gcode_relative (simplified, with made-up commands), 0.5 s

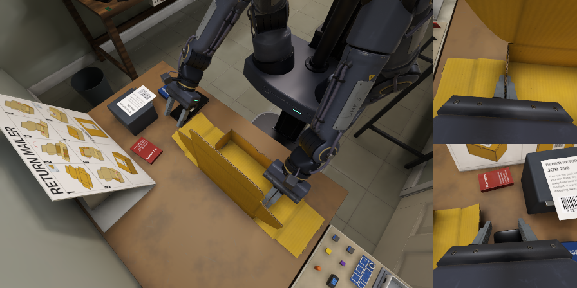R 506 -243 30, 61 -2 -79, -4 -100 0, 58. L 524 173 24, 62 -2 -79, -4 -100 0, 2. Base. Camera 713 164 643, -33 -33 -88, -68 74 -2

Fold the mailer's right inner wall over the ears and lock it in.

T1 G91 G1 X0.1 Y4.6 Z-2.8
T2 G91 G1 X0.2 Y0.3 Z-0.2 A0.0 B0.0 C0.0 S0.0
